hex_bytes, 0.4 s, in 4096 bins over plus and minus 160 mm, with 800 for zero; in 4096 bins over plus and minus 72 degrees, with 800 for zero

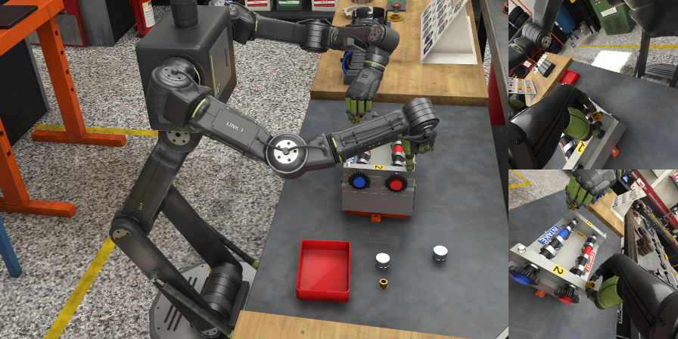R 320 857 1221, 0 100 0, 27 0 96, 2, tips 15 36 123, 15 62 125, 7 44 64, -10 41 57, -22 41 52. L 225 856 1466, 0 100 0, 64 0 77, 9, tips 15 -29 124, 15 -64 125, 6 -43 74, -10 -40 66, -21 -39 60. Base. Camera 1026, -4 57 82, 100 7 0

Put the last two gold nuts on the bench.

7FC80E8048047F7818E997E36FE8467C393885B80180181B8027FD80E7FE7F88177FE7FA7FD80F8007D1FFF8117987E781E87C7DD8028017F08018007F27FD8017F2800800800
